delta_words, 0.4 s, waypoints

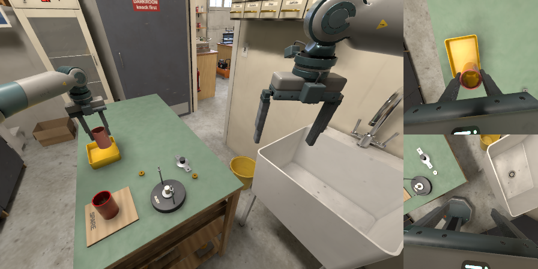R 218 260 330, 0 100 0, 100 0 -7, 128. L -463 433 577, 1 100 -1, 82 -1 57, 57. Base. Camera 1441, 0 60 80, 100 0 0

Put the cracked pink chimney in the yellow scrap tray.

R tipaway 0 L left 42 down 14 away 28 ccw 1 tipleft 1 close 4 B500500500
